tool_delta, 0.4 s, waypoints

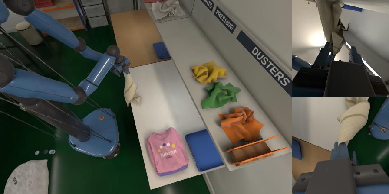R -156 766 667, 21 97 15, -72 25 -64, 3. L -233 902 780, 67 -5 -74, 74 0 67, 50. Base. Camera 1002, -3 86 51, 100 3 0

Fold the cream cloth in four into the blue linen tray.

R495500504499499499502 L505498497499501500500
